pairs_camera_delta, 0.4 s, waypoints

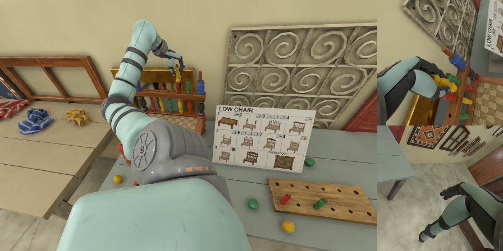R 554 348 34, 6 72 69, 99 -15 7, 81, tips 13 -10 103, 18 89 104, 3 90 105. L -52 -232 689, 8 72 69, -78 48 -41, 13, tips 13 -28 104, 20 -54 105, 5 -52 105. Base. Head 81 43. Camera 712, -7 -72 -69

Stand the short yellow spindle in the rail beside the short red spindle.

R: position x=+0 y=+0 z=+0 | L: position x=-58 y=-16 z=+61 rotation rx=-0.3 ry=-7.8 rz=-6.5 grip=-13 thumb thumb_x=+0 thumb_y=-13 thumb_z=-5 index index_x=-1 index_y=+5 index_z=-2 middle middle_x=-1 middle_y=+7 middle_z=-3 | base forward=+0 left=+0 turn_left=+0.0
